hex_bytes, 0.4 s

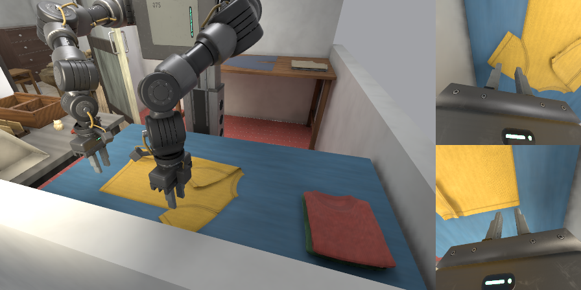R -378 440 566, -1 100 0, -30 0 -95, 26. L -115 434 415, 0 100 1, 41 0 91, 29. Base. Camera 527, -1 54 84, 100 1 0

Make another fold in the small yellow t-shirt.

7E885D9788067FC801C997EE76D9978067FF9B7BC0800800800
